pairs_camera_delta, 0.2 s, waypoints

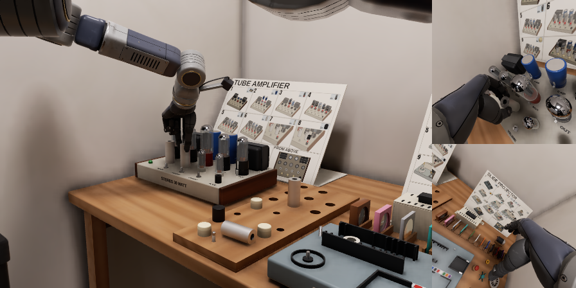R 402 -95 476, 0 98 22, 69 -15 71, 96, tips 15 -12 123, 21 106 124, 4 106 125, -13 107 122, -28 104 102. L -83 3 1071, -1 97 24, 34 23 -91, 18, tips 15 -29 124, 24 -62 125, 6 -61 125, -10 -43 56, -22 -42 51. Base. Camera 342, 0 -98 -22

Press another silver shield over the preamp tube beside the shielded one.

R: position x=+0 y=+0 z=-1 rotation rx=+0.0 ry=+0.0 rz=+0.1 | L: position x=+0 y=+10 z=+1 rotation rx=-0.1 ry=+0.0 rz=+0.0 grip=-15 thumb thumb_x=+4 thumb_y=-36 thumb_z=-16 index index_x=-4 index_y=+20 index_z=-8 middle middle_x=+0 middle_y=+17 middle_z=-8 ring ring_x=+0 ring_y=+1 ring_z=+0 little little_x=+1 little_y=+1 little_z=+0 | base forward=+0 left=+0 turn_left=+0.0
